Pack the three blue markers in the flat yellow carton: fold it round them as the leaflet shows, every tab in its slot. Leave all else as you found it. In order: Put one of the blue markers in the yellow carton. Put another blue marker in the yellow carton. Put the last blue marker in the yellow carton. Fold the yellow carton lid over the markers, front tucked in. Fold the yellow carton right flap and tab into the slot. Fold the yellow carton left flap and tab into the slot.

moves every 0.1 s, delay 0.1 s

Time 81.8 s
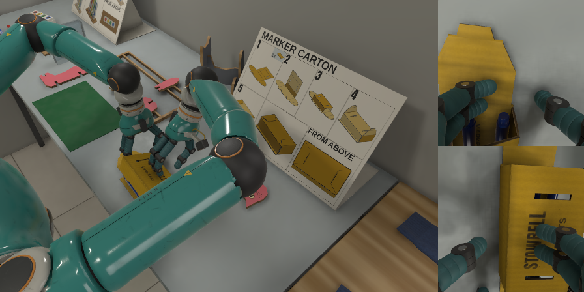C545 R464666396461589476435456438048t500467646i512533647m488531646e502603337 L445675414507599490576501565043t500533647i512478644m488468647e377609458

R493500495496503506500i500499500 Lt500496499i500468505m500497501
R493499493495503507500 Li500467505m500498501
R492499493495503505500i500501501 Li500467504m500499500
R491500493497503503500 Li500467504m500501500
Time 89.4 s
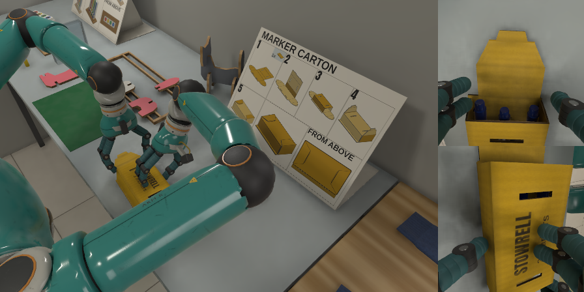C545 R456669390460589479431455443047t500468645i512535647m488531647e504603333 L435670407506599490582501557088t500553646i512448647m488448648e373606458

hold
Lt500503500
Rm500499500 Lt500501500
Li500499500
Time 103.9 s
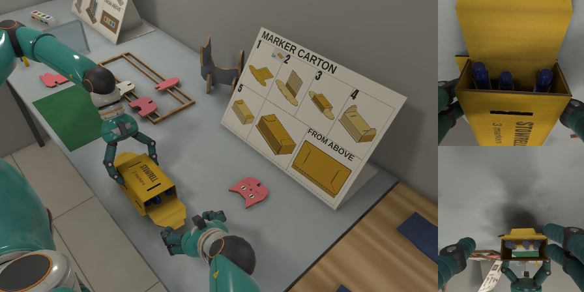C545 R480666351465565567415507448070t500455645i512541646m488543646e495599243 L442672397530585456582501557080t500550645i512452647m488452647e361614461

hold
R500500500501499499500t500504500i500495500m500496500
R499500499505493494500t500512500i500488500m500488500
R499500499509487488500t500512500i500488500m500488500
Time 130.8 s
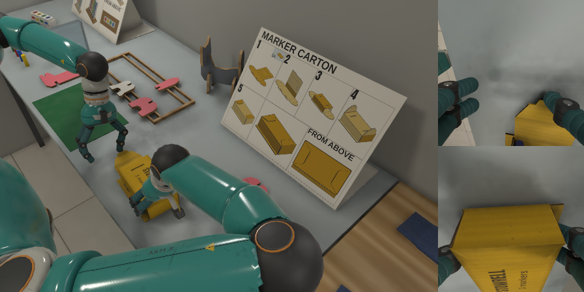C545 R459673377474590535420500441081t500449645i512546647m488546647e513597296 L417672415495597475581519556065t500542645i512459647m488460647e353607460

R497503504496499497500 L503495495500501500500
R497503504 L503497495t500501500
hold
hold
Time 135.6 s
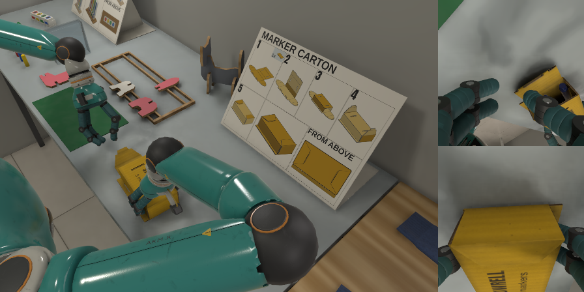C545 R458673377477592531419500441080t500448645i512546647m488546647e512595301 L418666422530585456593463493025t500522646i512479647m488479646e328604455

R501499499503500502500 L511500502507536467500t500492498i500507499m500506499
R501498499503499502500 L511501501508532470500t500489497i500509498m500508498
R501498499503499502500 L509501501507525476500t500499500i500501500m500501500
R500498499503500502500 L505500501504516485500t500497499i500503499m500503499
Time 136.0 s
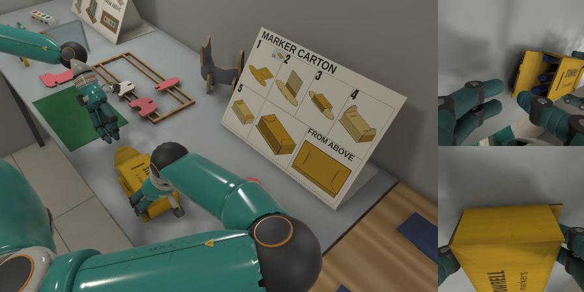C545 R459673377474590535420500440080t500448645i512546647m488546647e513597297 L423666423541572445553432450010t500513643i512486645m488485645e326606455

L502500500t500505502i500497501m500498501
Lm500499501
L500500500500500500500i500498501
L500500500
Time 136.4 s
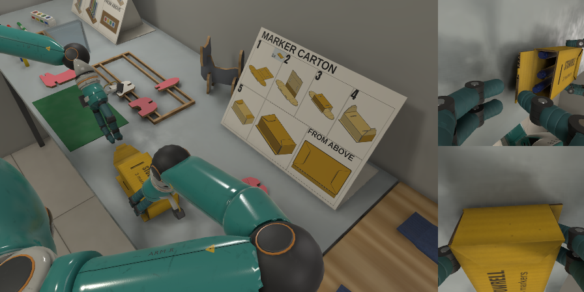C545 R458672377473589537420500440080t500448645i512546647m488546647e513597295 L424666423542570442541428444015t500517645i512484646m488484646e327608455

hold
L502501496501501500500
L505503489502501501500
L507505487502501502500
L507506489
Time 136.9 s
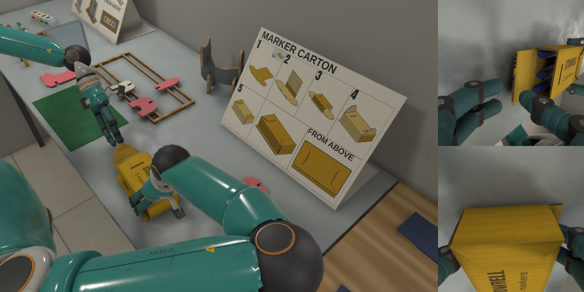C545 R458672377473589537420500440080t500448645i512546647m488546647e513597295 L426666420541571443541430442016t500517645i512484646m488484646e328609456

L505506493501500501500
L502505496
L501502498
hold
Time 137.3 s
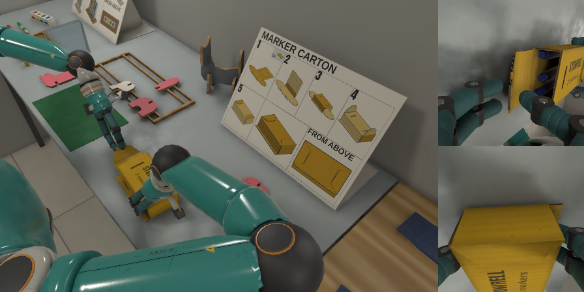C545 R458672377473589537420500440080t500448645i512546647m488546647e513597295 L427669417540573444542431441016t500517645i512484646m488484646e331611457

hold
L500500500
Rt500518500m500486499 Lt500496500i500505500m500504500
Ri500484499
Lt500496500m500504500
Lt500496500i500505500m500505500
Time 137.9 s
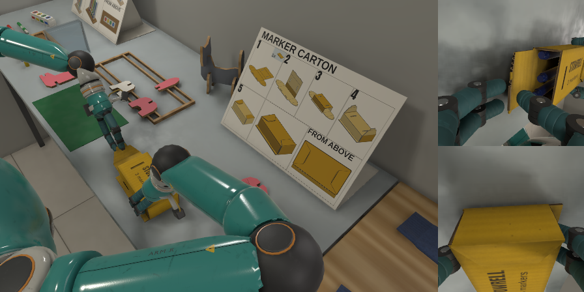C545 R458672377473589537420500440080t500448645i512546647m488546647e513597295 L427669417540573444542431441010t500514645i512488646m488487646e332611457

Lt500496500i500505500
Lt500496500i500505500m500505500
Lt500496500i500505500m500505500
Lt500498500i500501500m500505500
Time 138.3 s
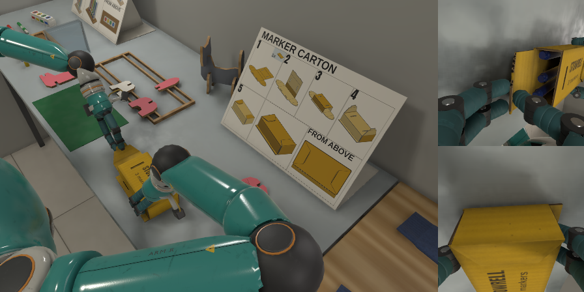C545 R458672377473589537420500440080t500448645i512546647m488546647e513597295 L427669417540573444542431441001t500510645i512492647m488491647e331611457

R500500500499500500500 L500501499506500504500t500497499i500503499m500502499
R500501501498500499500 L500502498514500510500t500491496i500507497m500506497
R500501501498500498500 L501503497519500514500t500485492i500512494m500510494
R500501501498500498500 L502504498521500516500t500485492i500513494m500511495
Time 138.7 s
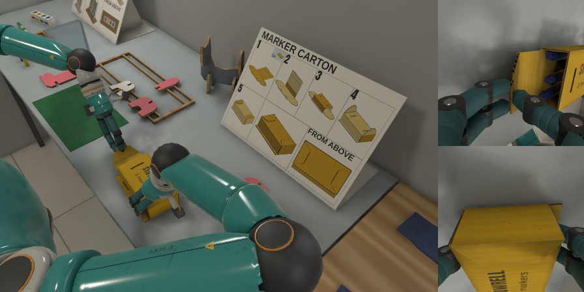C545 R458673377474590535420500440080t500448645i512546647m488546647e513597296 L427670417533583455548444432000t500509645i512493647m488493647e335610458

R500501501498500498500 L501505498520500515500t500485493i500514494m500512495
R500502500498501498500 L501506499517500512500i500513494
R500502500498501499500 L501505500514500510500
R500502500497500499500 L500505499512500509500
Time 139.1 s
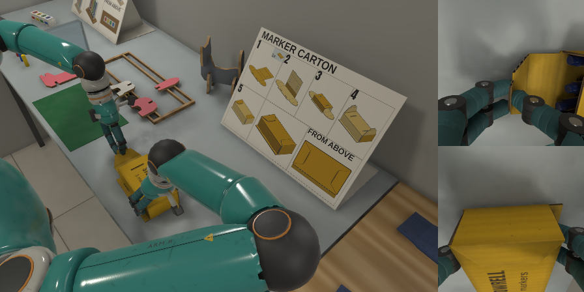C545 R458673377476592532420500440080t500448645i512546647m488546646e513596299 L428672417515597480556475421000t500508645i512493647m488493646e350610461

R500502500498500498500 L500505499510500508500
L500505499510500508500
L501505498511500508500
L502506497512500509500
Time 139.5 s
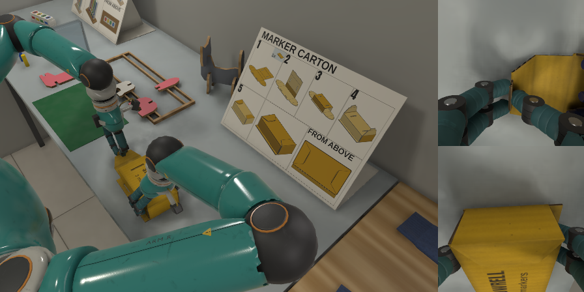C545 R458673377478593530420500440080t500448645i512546647m488546646e512596302 L428673417503600496558495419000t500508645i512493647m488493647e362610461

L501506498509500507500
L500505499t500488494i500516492m500514493
hold
hold
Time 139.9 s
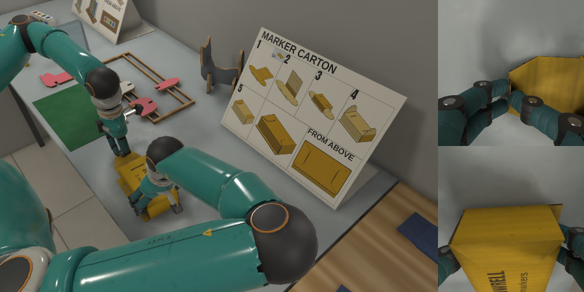C545 R458673377477593530420500440080t500448645i512546647m488546646e512596302 L428674416496600506558507419000t500506644i512491648m488491648e372610459

L498490503494497497500t500492497i500512495m500511495
L496478506488492494500t500498500i500504499m500503499
L492479505488478496500t500501500i500498501m500498501
L489486502489464502500t500501499i500495500m500497500e475491500
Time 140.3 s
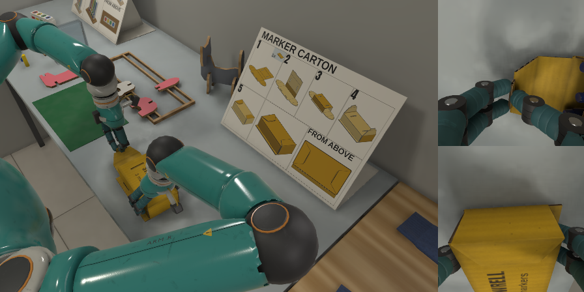C545 R458673377477593530420500440080t500448645i512546647m488546646e512596301 L427668417502600496566496425000t500509645i512493647m488491648e365608460

L489491500490458506500t500501498i500493500m500495499e481490499
L489493499491457508500t500513500i500487499m500488499
L490496498492456509500t500521501i500481499m500481499
L491498497493457510500t500528502i500476500m500476500
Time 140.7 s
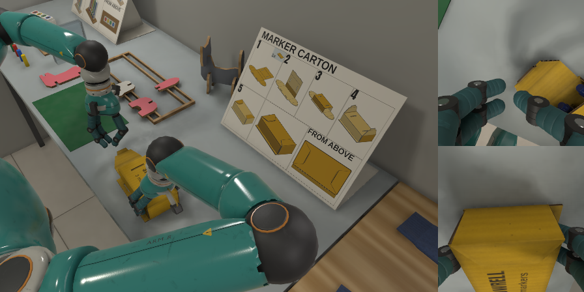C545 R458673377478593530420500440080t500448645i512546647m488546646e512596301 L422664417500598482598496480013t500514644i512484647m488484647e356605460

L491500497494458512500t500524501i500478500m500478500
L492501497494459512500m500485500
R500502500500500500500 L493501497495466510500
L495501497496475507500e494496498
